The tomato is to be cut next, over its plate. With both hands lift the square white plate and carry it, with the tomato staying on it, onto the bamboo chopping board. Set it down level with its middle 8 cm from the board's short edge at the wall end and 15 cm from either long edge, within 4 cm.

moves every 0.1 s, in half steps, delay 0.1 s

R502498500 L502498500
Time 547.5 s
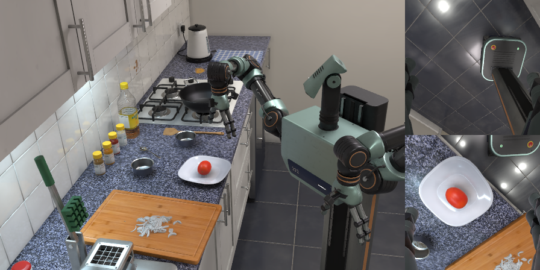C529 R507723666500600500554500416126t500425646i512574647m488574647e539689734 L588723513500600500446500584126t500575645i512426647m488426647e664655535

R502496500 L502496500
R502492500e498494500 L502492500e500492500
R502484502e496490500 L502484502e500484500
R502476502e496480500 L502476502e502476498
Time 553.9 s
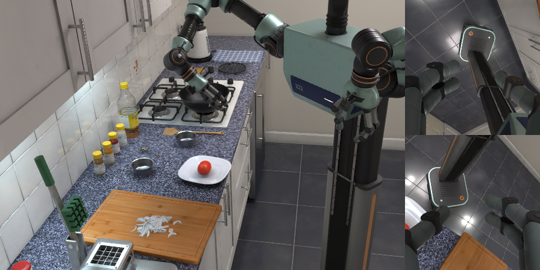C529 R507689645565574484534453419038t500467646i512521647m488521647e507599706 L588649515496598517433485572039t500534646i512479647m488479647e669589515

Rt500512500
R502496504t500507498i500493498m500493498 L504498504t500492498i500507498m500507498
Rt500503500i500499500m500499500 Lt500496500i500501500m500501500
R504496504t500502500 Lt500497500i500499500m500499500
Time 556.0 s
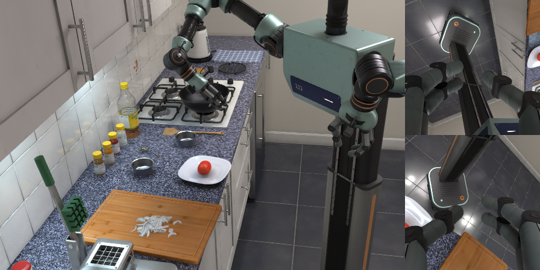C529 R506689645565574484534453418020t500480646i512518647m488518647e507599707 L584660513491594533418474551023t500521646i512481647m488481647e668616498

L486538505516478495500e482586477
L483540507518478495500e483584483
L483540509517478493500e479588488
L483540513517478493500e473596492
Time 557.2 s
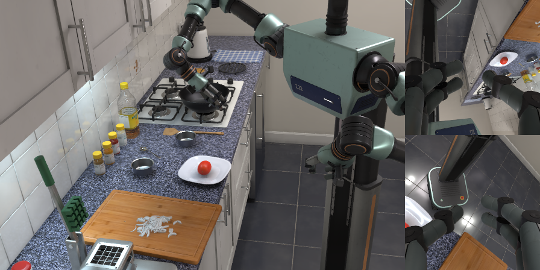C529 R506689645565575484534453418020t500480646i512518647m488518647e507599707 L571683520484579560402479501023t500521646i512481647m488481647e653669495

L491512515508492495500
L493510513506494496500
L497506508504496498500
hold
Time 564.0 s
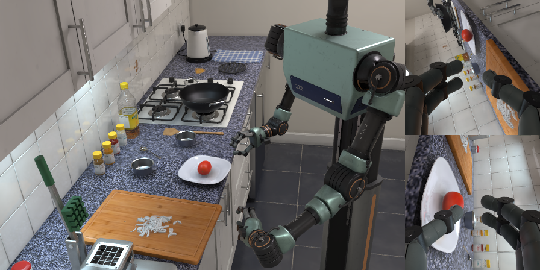C529 R521755678416513447486401498020t500480646i512518647m488518647e599676727 L518753561473524593479593470023t500521646i512481647m488481647e596708545

R495538533515524487500 L467556563512474469500
R498530524511516487500 L478540548506480477500
R501516512507508491500 L488520523503488488500
hold
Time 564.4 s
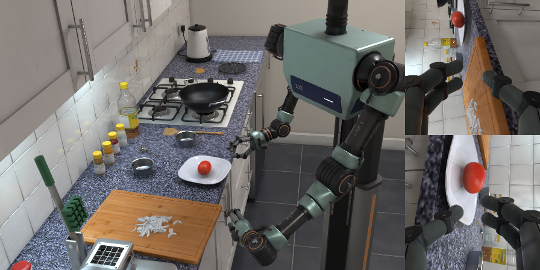C529 R519764686410526464476403491020t500480646i512518647m488518647e601677724 L510765574462523590507597478023t500521646i512481647m488481647e591708551

R502498500
hold
hold
hold
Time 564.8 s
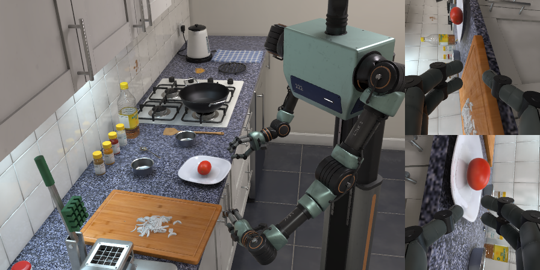C529 R519765687410528466474404490020t500480646i512518647m488518647e601677724 L509766575461524589509597478023t500521646i512481647m488481647e591708552

hold
R500498498 L502500498
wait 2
L502498498
hold
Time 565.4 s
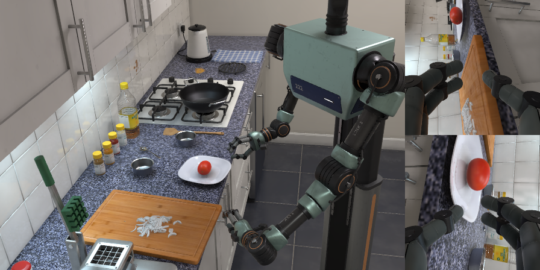C529 R519765686410528466474404490020t500480646i512518647m488518647e601677724 L509766575461524589509597478023t500521646i512481647m488481647e591708551

R498504500502498498500
R492516499503496492500
R488524497507492485500
R485524493509488483500
R483518489509486483500
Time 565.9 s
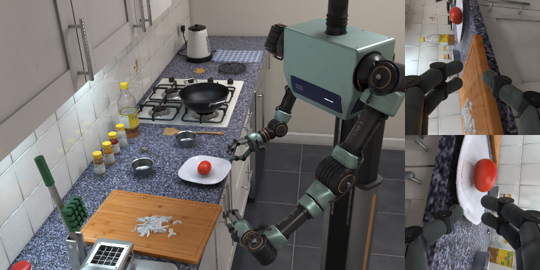C529 R517768686413534464469406487020t500480646i512518647m488518647e598678726 L509766574461524589509597478023t500521646i512481647m488481647e591708551

R481512487507486485500
R483506487507486485500 L502498500
R485502489507486487500
R489502491507486489500t500505500i500495500m500495500
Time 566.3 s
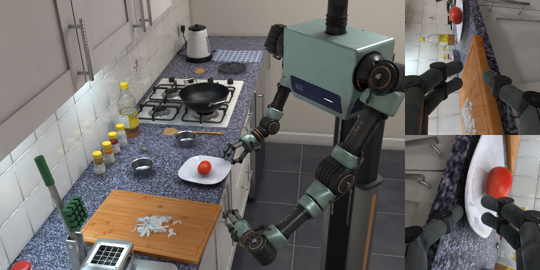C529 R513772684422545458460411478020t500481646i512518647m488518647e591676730 L509766575461524589509597478023t500521646i512481647m488481647e591708551

R493502493505488490500t500505500
R496502496503492492500t500499500i500494500m500494500
R496502496504494496500i500494500m500494500
R498504496502496498500i500494500m500494500
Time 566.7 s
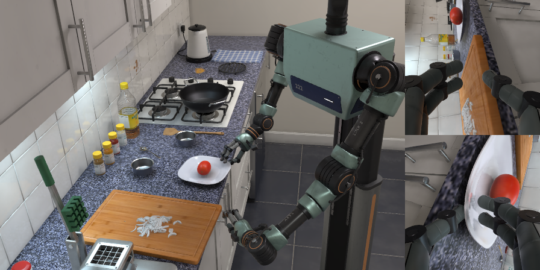C529 R511773682429553453456415471012t500485645i512514647m488514647e585673734 L509766575461524589509597478023t500521646i512481647m488481647e591708551

R500504496i500494500m500494500
R500504498i500494500m500494500
Rt500500501i500497499m500497499
Rt500509497i500492495m500492495
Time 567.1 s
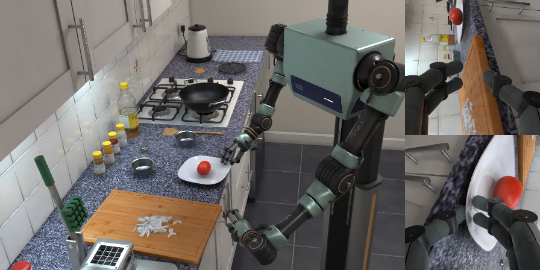C529 R511773682431554452456416470004t500486643i512507647m488507647e584673734 L510766575461524589509597478023t500521646i512481647m488481647e591708551

Rt500519491i500484490m500484490
Rt500525486i500479487m500479487
Ri500480489m500480489
Ri500479489m500479489
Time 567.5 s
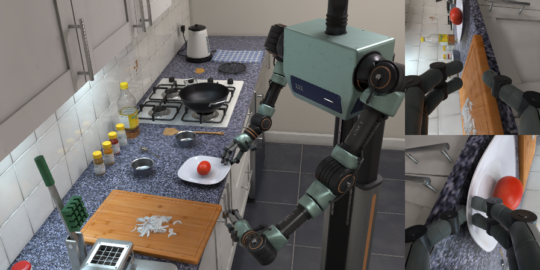C529 R511774682431554452455416470000t500489643i512505645m488505645e584674734 L509766575461524589509597478023t500521646i512481647m488481647e591708551

R504500498498498504500
R506498496495498510500
R513498491489498517500
R521500484484496521500
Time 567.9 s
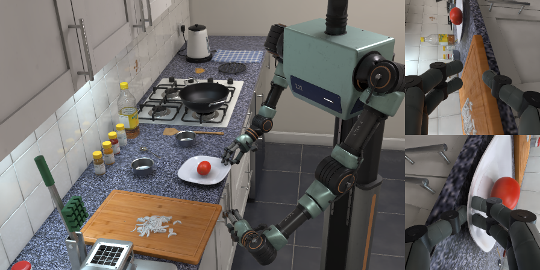C529 R511774682428549450460413472000t500489643i512505646m488505645e586675732 L509766575461524589509597478023t500521646i512481647m488481647e591708551

R526502476480494526500
R526502468480492526500
R521502458478490526500
R514502453476488524500
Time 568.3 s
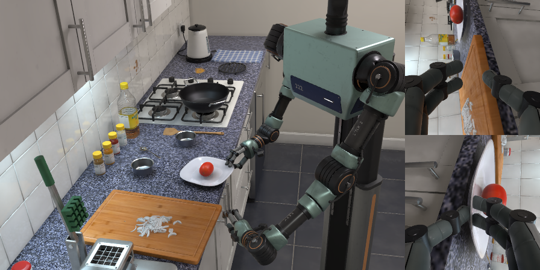C529 R516774676424528442478404483000t500490642i512506646m488504645e592685724 L509766575461524589509597478023t500521646i512481647m488481647e591708551

R508504447474486520500
R504504448473486518500i500478487m500481490
R502504448477486516500
R498504450481486514500
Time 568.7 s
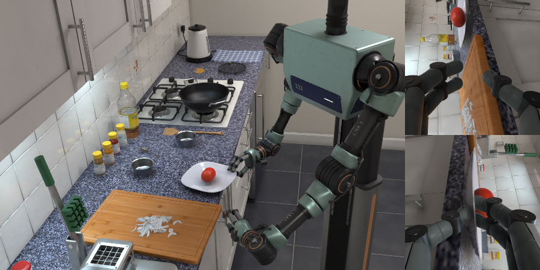C529 R517775665426504432494400501000t500491642i512506646m488505646e591697711 L509766575461524589509597478023t500521646i512481647m488481647e591708551

R496504456483488509500i500477486m500479488
R497504464487490507500
R500502476492492505500
Rt500519489m500477486
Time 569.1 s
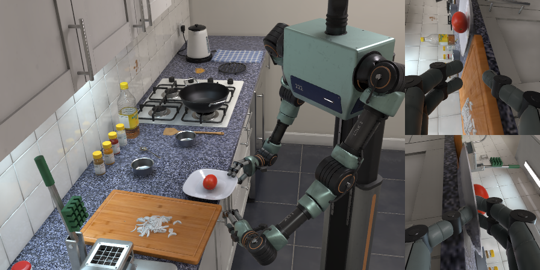C529 R517775656432491427500401512000t500492641i512506646m488507646e585705702 L509766574461524589509597478023t500521646i512481647m488481647e591708551

hold
hold
R500500502502496498500
R498502504506490496500
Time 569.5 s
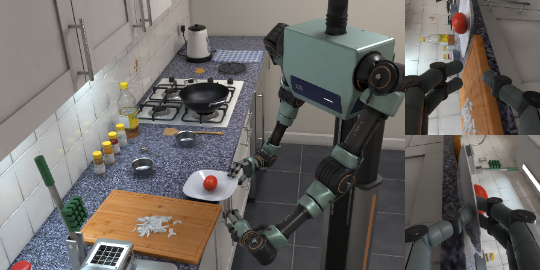C529 R517775656433491426500401513000t500492641i512506646m488507646e584706701 L509766575461524589509597478023t500521646i512481647m488481647e591708551

R496502506508486495500
R495504508508486495500
R494506504506484496500
R492506499508482495500
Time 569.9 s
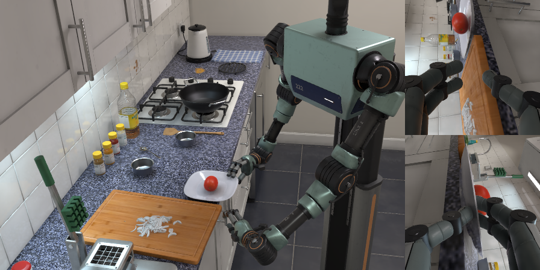C529 R516775656440495420496400509000t500493641i512506647m488507646e582705705 L510766574461524589509597478023t500521646i512481647m488481647e591708551

R489506493508484495500t500518490i500476485m500475486
R485506487508486495500
R486506481508490495500
R488506477506494498500
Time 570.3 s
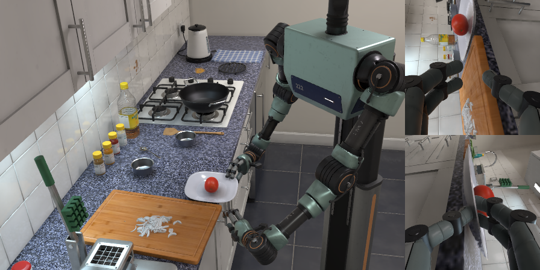C529 R514776655449500414493400504000t500493641i512506646m488507646e579704707 L510766575461524589509597478023t500521646i512481647m488481647e591708551

R490506479
R493506483
hold
hold
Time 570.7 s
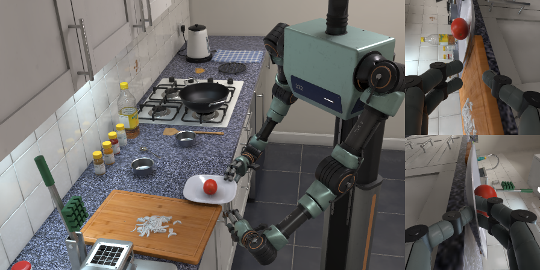C529 R513776651451501413493400503000t500493641i512506646m488507646e578705707 L509766575461524589509597478023t500521646i512481647m488481647e591708551

Rt500517491
hold
R500504496
R500506494502500498500
R497508492502500496500
R497510490500500496500
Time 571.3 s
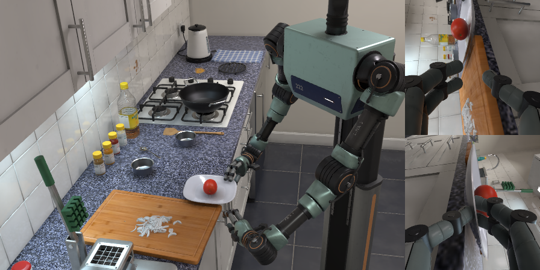C529 R513776651451501413493400503000t500493641i512506646m488507646e578705706 L510766575461524589509597478023t500521646i512481647m488481647e591708551

R497510486500500496500
R497508482
R496504480
R498504478
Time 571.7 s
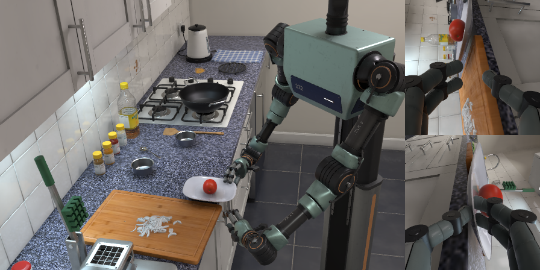C529 R512777648451501413491401504000t500492641i512506646m488507646e577706705 L509766575461524589509597478023t500521646i512481647m488481647e591708551

R498504480
R499504486
hold
hold
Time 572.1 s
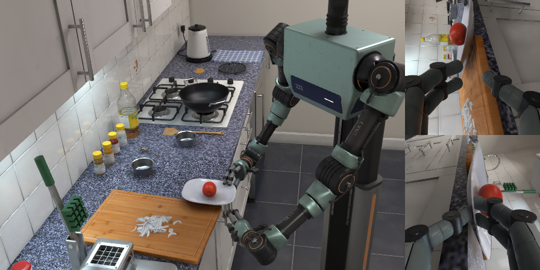C529 R512777645451501413491401504000t500492642i512506646m488507646e578707703 L509766575461524589509597478023t500521646i512481647m488481647e591708551

R502504500
hold
R502498494504500498500
R503492484506502498500
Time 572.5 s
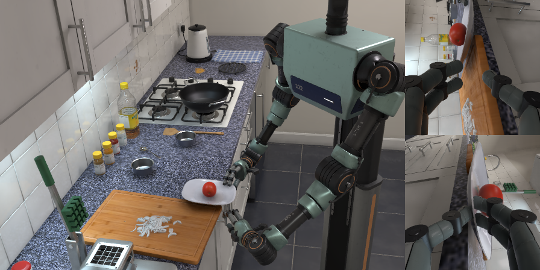C529 R512777644451501413491401504000t500492642i512506646m488507646e578707703 L509766575461524589509597478023t500521646i512481647m488481647e591708551

R502484472510502495500
R503478462514502495500
R500474454516502497500
R502474452518502495500t500520489m500479487
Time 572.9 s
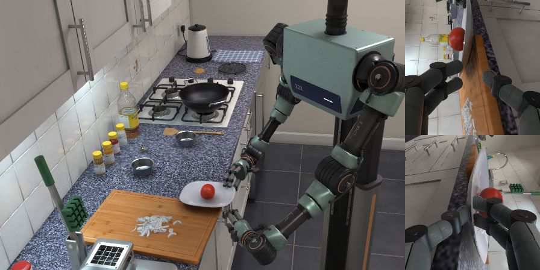C529 R512774638450509414487401497000t500490642i512505646m488505645e583704705 L509766575461524589509597478023t500521646i512481647m488481647e591708551

R502478452516500495500
R504484454514500495500
R503490462510500495500
R502494472
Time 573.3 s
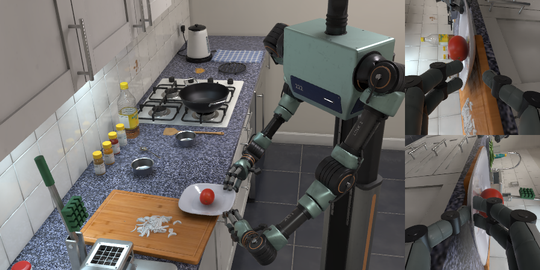C529 R512770628449521416483402486000t500491642i512505646m488505645e589702706 L509766575461524589509597478023t500521646i512481647m488481647e591708551

R501498486
hold
hold
hold
L488498505498502498500
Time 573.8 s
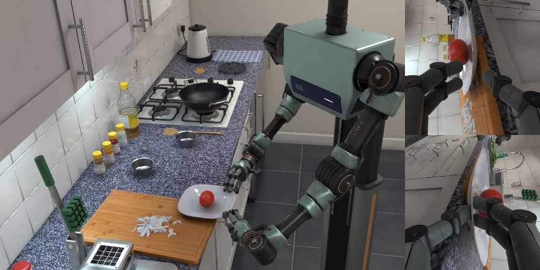C529 R512770626449522417482403485000t500491642i512505646m488505645e591702704 L509766575461524589509597478023t500521646i512481647m488481647e591708551

L475498512498504498500
R502500498500500500500 L472500526498506498500
L481504536496506498500
L487504539496506498500
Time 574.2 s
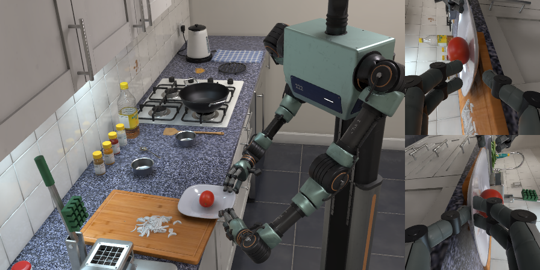C529 R512770626449522417482403485000t500491642i512505646m488505645e591702704 L505766577463525590510597477023t500521646i512481647m488481647e585704550

L491504535t500495500i500505500m500505500
L492502529498502500500t500494500
L495504518498502500500t500494500i500505500m500505500
L497504512498502500500t500499500i500506500m500506500
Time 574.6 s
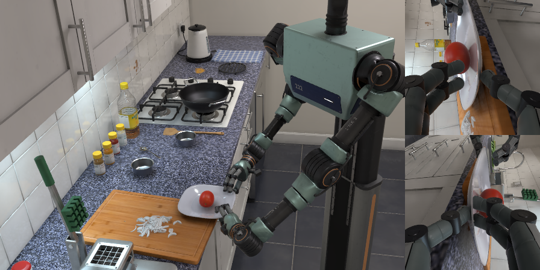C529 R511770626449522417482403485000t500491642i512505646m488505645e591702704 L503767585466527590510596475017t500517646i512484647m488484647e580701552

Rm500479488 L499504508496500498500i500505500m500505500
L500504506496500498500i500506500m500506500
L502504504496500498500i500506500m500506500
Li500506500m500506500
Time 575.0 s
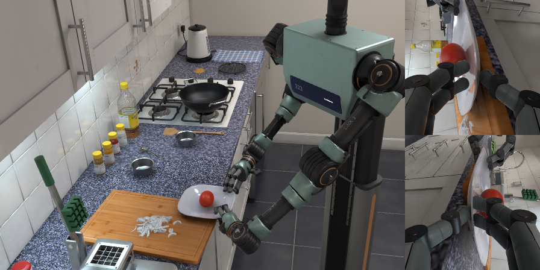C529 R512770625449522417482403485000t500491642i512505646m488505645e591702704 L502769587467530590511596472010t500517646i512489647m488489647e579700553

L504502498t500495499i500503499m500503499
Lt500485494i500509495m500509495
Lt500475488i500516491m500516491
Lt500470482i500523487m500522487
